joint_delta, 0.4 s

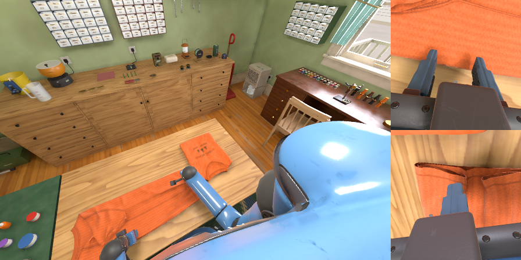R joints -12 -8 98 -5 -73 95, 433 -158 61, 31 -2 -95, -94 -13 -30, 0. L joints 0 -30 114 0 -66 0, 303 216 63, 31 0 -95, 0 -100 0, 53. Torso joints 807. Base. Head -29 49. Camera 82 -36 935, 59 -32 -74, -48 -88 0

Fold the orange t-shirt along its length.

R459522479486494548500 L500502499500498500500 B491473506
